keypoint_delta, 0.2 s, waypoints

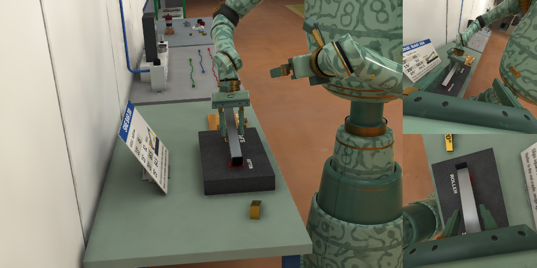R 61 557 1334, 2 94 -34, -100 0 -5, 43. L 210 314 1120, -27 34 90, 95 -3 30, 110. Base. Camera 674, -2 39 92, 100 6 0

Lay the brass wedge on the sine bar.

R505478486499499498499499499 L500500500500500500500499500
